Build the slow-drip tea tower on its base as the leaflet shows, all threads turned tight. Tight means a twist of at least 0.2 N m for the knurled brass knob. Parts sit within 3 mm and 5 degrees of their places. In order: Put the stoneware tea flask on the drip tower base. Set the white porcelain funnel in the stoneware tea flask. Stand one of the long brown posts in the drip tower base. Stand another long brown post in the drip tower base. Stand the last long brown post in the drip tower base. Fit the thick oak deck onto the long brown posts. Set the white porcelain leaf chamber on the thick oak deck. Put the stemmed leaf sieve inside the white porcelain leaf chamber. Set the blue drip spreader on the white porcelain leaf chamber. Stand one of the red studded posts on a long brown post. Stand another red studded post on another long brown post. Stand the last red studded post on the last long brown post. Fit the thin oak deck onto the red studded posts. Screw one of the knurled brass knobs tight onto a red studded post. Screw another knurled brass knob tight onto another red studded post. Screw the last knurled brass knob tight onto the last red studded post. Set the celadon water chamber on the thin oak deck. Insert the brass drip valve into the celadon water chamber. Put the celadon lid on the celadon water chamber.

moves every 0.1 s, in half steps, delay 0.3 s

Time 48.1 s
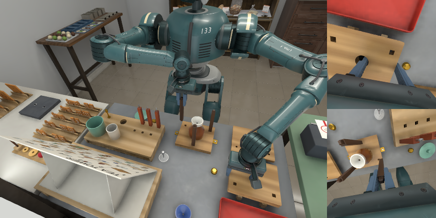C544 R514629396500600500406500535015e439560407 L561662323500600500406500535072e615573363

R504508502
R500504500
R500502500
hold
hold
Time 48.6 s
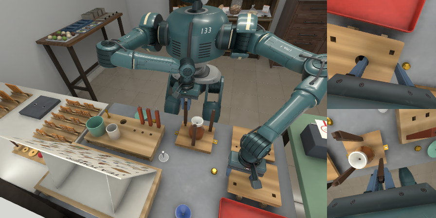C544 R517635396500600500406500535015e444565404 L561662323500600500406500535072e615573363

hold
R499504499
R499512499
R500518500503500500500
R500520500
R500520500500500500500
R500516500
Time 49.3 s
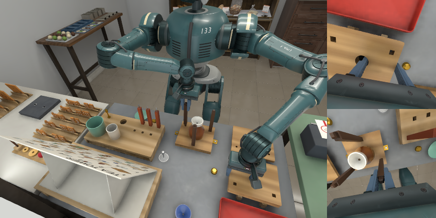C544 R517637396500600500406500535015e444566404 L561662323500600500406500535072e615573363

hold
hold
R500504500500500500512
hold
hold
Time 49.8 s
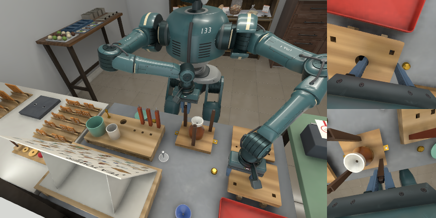C544 R517641396500600501406500535015e444568404 L561662323500600500406500535072e615573363

hold
R500496500 L500498500
R500484500 L501488501500502500500
R500466500 L498474504500506500500
R497438500 L493462515500526500500
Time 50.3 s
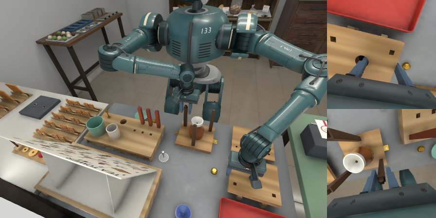C544 R517641396500600501406500535027e444569403 L561662323500600500406500535072e615573363

R492414500 L488456528499550499500
R477402497500496500500 L485450542499572499500
R461402494500492500540 L479446553499586499500e513470507
R434424489500484500540 L476442559500596500500e510468507
R411452485500478500540 L477440560501600499500e511468509
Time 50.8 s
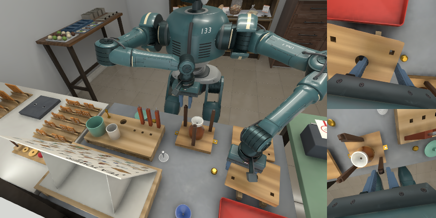C544 R517629396500600501406500535027e443562405 L560655326500600500415500553072e618570364

R400476485500476500500 L477440560500602497500e510476507
R396488484500476500500 L476440562499602499500e503474506
R387498481501476501500 L477442560500600500500e503474506
R379502480501474501500 L477442560500598500500e503474506
R375504479499472501500 L479446553500590500500e501476504
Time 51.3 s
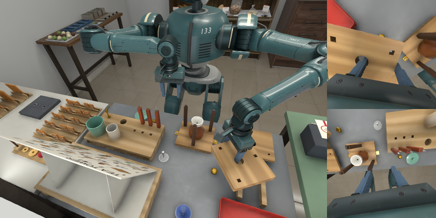C544 R498611393501600500402500521058e427555418 L554640342500600499487501599072e621563367

R376510480499470501500 L481454546500580500500e496480501
R376522480500470500500 L485472536500562500500e494488500
R380536479500472500500 L488486531500552500500e493494498
R384548481500474503500 L486494538500564500500e490498496
R390556481500474503500 L481496549499582501500e486494494
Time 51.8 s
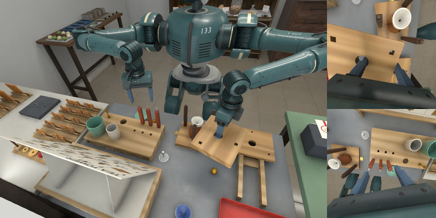C544 R466612387500600501400500496071e410561437 L548626357499600499567501575072e621557368

R401566484499476501500 L478498558499592501500e478496491
R417572488499478501500 L476498556499594501500e476498490
R446566490499486501500 L482498548499580501500e479496492
R473556495 L486500538500562500500
R492536497 L491500522500538500500
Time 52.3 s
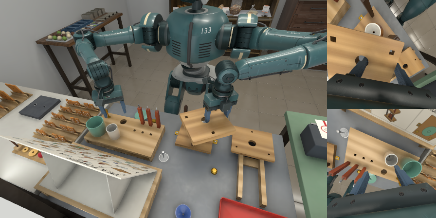C544 R436625382500600501404501473071e404569450 L543625368500600499599500517072e617555366

R497520500500500500500 L494500511501520501500
R501510499 L498500504500508503500
R503506500 L500500503
hold
L500498500501500501500
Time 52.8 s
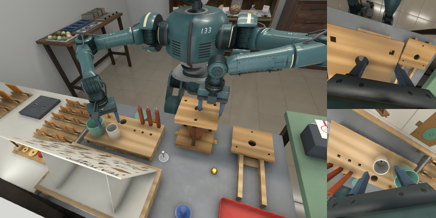C544 R428638380500600501406500467071e404573451 L540625377500600499594500467072e612555364

R500500500
hold
L500500500
L500504500
L500510500
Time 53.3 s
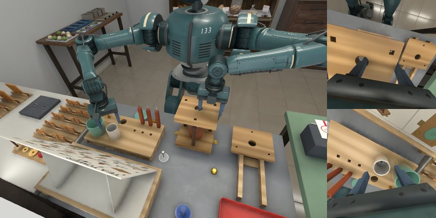C544 R429638380500600501406500467071e404573451 L540625377499600499594500465072e613555364

L500514500
L500518503
L500518503
L500514500
hold
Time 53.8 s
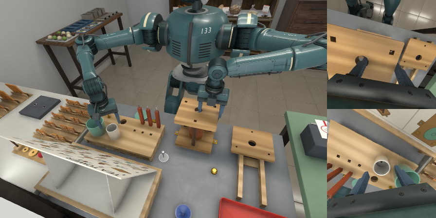C544 R429638380500600501406500467071e404573450 L540628377499600499594500466072e613557364

L500502500
hold
hold
L500504500500500500515
hold
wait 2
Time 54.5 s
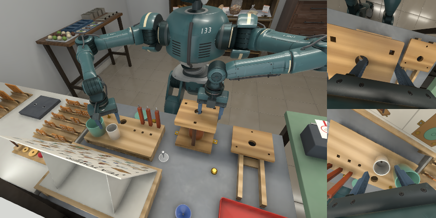C544 R429638380500600501406500467071e404573450 L540630377499600499594500466072e612558363

R500508500 L500492500
R500522500 L500478500
R500538500 L500454500
R500552500 L500430500e510462513
R500552500 L507426499
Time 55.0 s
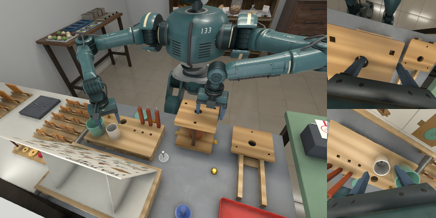C544 R429639380500600501406500467071e404574450 L540630377499600499594500466087e612558363

R500536500 L513438496
R500516500499500501471 L517458495500490500500
R500506500 L519474493500474500500
L526486492500448500500
L540490487500420500500e542494524
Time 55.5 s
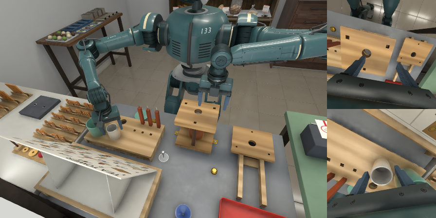C544 R429650380500600501406500467071e404578449 L541615377499600499594501466087e616551367

L553492483500404500500e556496532
L561496480501398501500e564508538
L567500480501394501500
L568502479501394499500
L567502480501394499500
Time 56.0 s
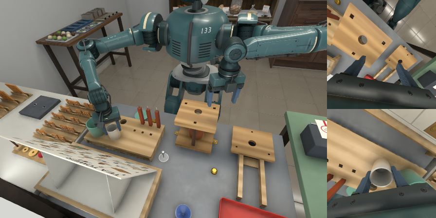C544 R429651380500600500406500467053e404578449 L550610374499600498598501520087e626549373

L566500479500394500500
L566502479499394499500e551524548
L566502479501394499500
L566502479501396499500
L566502479500400500500
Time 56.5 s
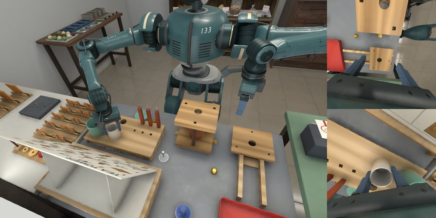C544 R429651380500600500406500467053e404578449 L568610369499600499538501593087e643557384

L556502483499414499500
L538500488499438499500
L521500493501464499500
L509500497500484500500
hold
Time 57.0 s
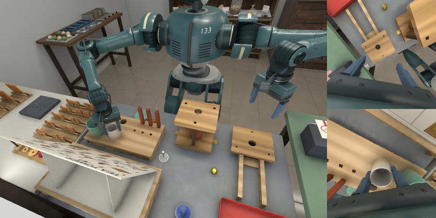C544 R429651380500600500406500467053e404578449 L586611364499600499449500586087e653565397

L500500500
hold
R500492500
R500480500
R503464500
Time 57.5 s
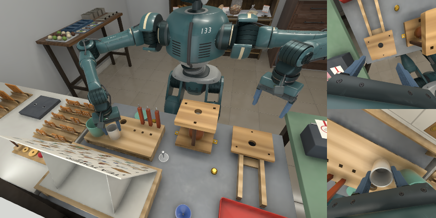C544 R429651380500600500406500467053e404578449 L588611363500600499436501576087e654567398

R506452500
R524442499e499472499
R552436500501502499500
R578434500500504500500
R593432499500506500500
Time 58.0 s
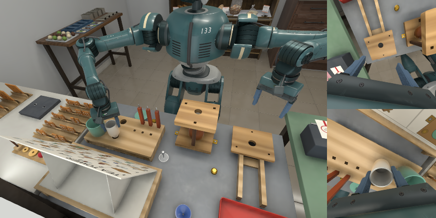C544 R430643380499600500406500467053e404576450 L588611363500600499436501577087e654567398

R599430499500506500500
R602428499
R600430501500504500500
R598430501500506500500e534458446
R589436500
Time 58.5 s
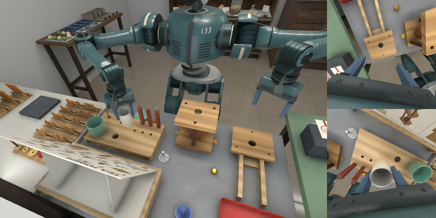C544 R452625381499600500404499471053e407569442 L588611363500600499436501577087e654567398

R575448500501504499500
R572466500
R576484499499504499500
R591496499500504500500
R608500499500506500500
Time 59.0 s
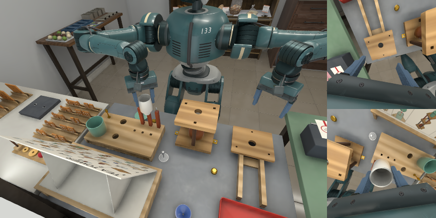C544 R475608381499600501403500475053e416559429 L588611363500600499436501577087e654567398

R619502500500506500500
R623502501499506499500
R619502500499506499500
R610502500500506500500
R593502499500504500500e580490465
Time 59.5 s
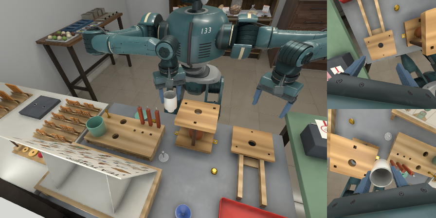C544 R503608381499600501402499479053e432556413 L588611363500600499436501577087e654567398

R569502500499504499500e560490479
R542506501
R520508500
R507508499
R501506499
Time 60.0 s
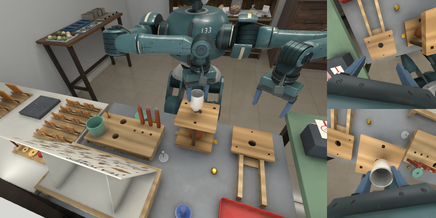C544 R527608382499600500401499484053e454553402 L588611363500600499436501577087e654566398

R500504500
hold
hold
hold
R499508501
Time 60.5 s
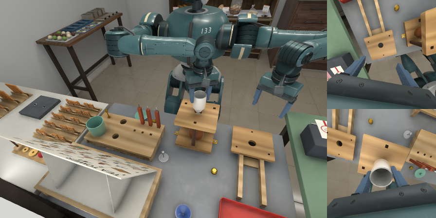C544 R529610382499600500401499484053e456554401 L588611363500600499436501577087e654567398

R499518501
R499526501
R500528500
R500526500
R500522500
R501512501
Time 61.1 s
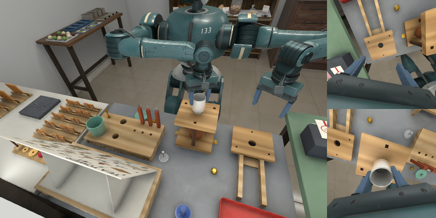C544 R529614382499600500401499484053e456556401 L588611363500600499436501577087e654567398

hold
hold
hold
R500504500500500500519
hold
hold
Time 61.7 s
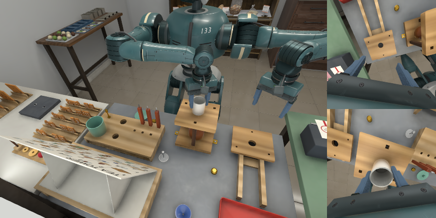C544 R529618382499600500401499484053e456558400 L588611363500600499436501577087e654567398

hold
R500492500
R500478500
R500462500
R500448500
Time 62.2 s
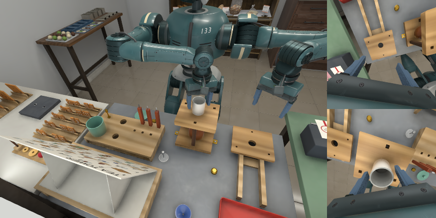C544 R529618382499600500401499484072e456558400 L588611363500600499436501577087e654567398

R496452496501502501500
R486472491501504501500
R468490478500512500460
R446498463500520500460
R433502456500524500460
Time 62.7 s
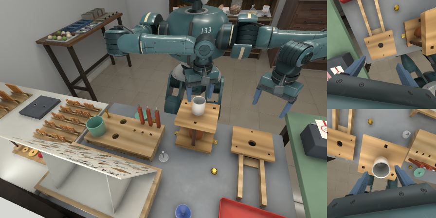C544 R528608382499600500401499485072e456553401 L588611363500600499436501577087e654567398

R433504456500524500466
R440518461500522500500
R446542463500520500500
R447568465500520500500
R443586463500522500500
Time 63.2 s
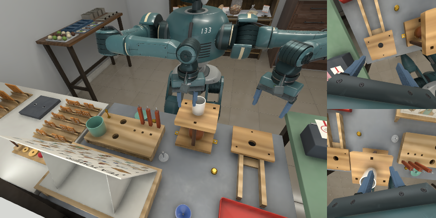C544 R514608372499600501400499503040e447554404 L588611363500600499436501577087e654567398

R441598462500522500500
R444604462497520500500
R450602465497516500500
R455598471500514500500
R464584477500512500500
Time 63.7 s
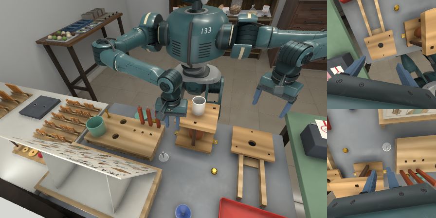C544 R499629361500600501403500523028e440564406 L588611363500600499436501577087e654567398

R473564484499510501500
R483540488499506501500
R490524493500504500500
R496512496
R499506499
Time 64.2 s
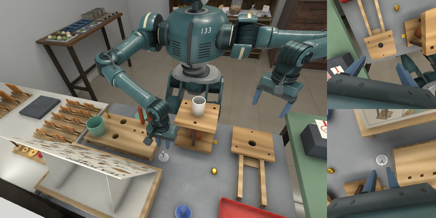C544 R489651355500600501406499534028e438577407 L588611363500600499436501577087e654567398

R499502499
hold
R500500500
hold
hold
R500510500
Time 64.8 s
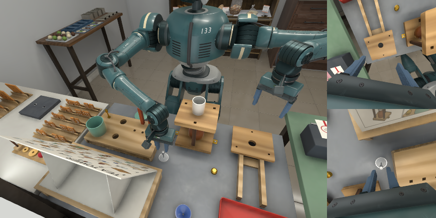C544 R488653354500600501406500535028e438579407 L588611363500600499436501577087e654567398

R500520500
R500528500
R501532499
R501526501
R500516500
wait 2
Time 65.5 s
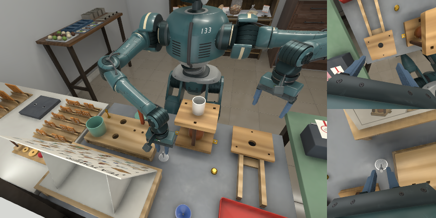C544 R488659354500600501406500535028e439582407 L588611363500600499436501577087e654567398

hold
R500500500499500499472
hold
hold
hold
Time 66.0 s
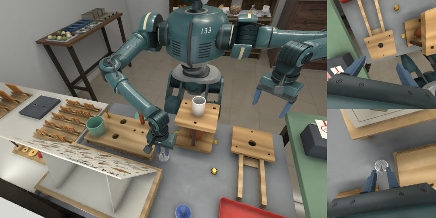C544 R488661354500600501406500535028e440583407 L588611363500600499436501577087e654567398

hold
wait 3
R501486501
R503470503
R508444506
R515422510e497454497
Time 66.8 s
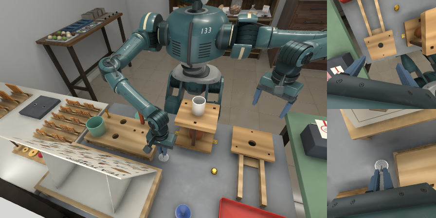C544 R488661354500600500406500535011e439583407 L588611363500600499436501577087e654567398

R522402515e497442497
R528390518
R529386519
R531382520
R539390526
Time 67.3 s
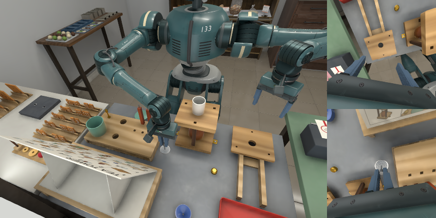C544 R491644356500600500406500535011e438573407 L588611363500600499436501577087e654565398

R547396532
R559402538
R566410542
R564426541
R559444538500502500500
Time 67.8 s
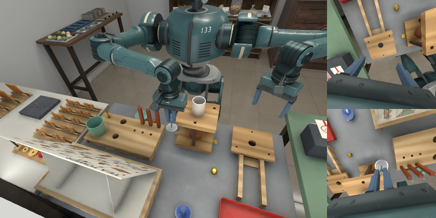C544 R501614363500600500406500535011e440558407 L588611363500600499436501577087e654566398

R549464534
R542480529500500500500
R547492532
R557500537
R550504532
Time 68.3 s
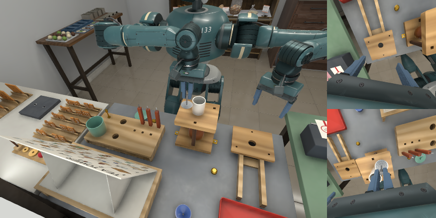C544 R516597374500600500407500535011e448548406 L588611363500600499436501577087e654566398

R535504522
R515508510
R506512503
R500510500
R499506499
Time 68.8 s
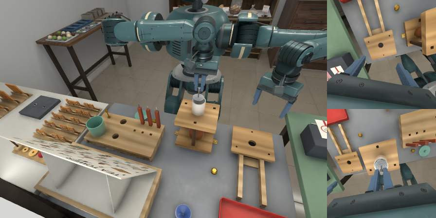C544 R528596382499600500406500535011e456546404 L588611363500600499436501577087e654566398

hold
hold
hold
R501506501
R501512501
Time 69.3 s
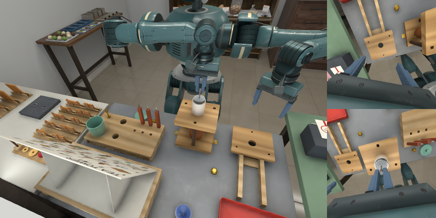C544 R529598382500600500406500535011e457546403 L588611363500600499436501577087e654566398

R500518500
R500520500
R499522501
R499526501
R500534500
R500540500
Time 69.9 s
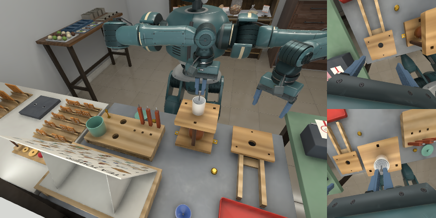C544 R529602382500600500406500535011e456548403 L588611363500600499436501577087e654566398

R500542500
R500540500
R500532500e501508499
R500522500
hold
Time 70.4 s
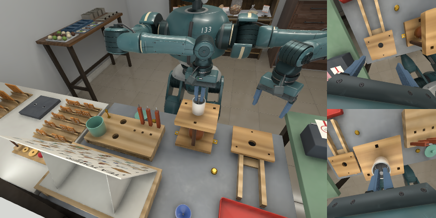C544 R529611382500600500406500535011e456552401 L588611363500600499436501577087e654566398

hold
R500504500
hold
R500504500500500500510
R501504501500500500506
hold
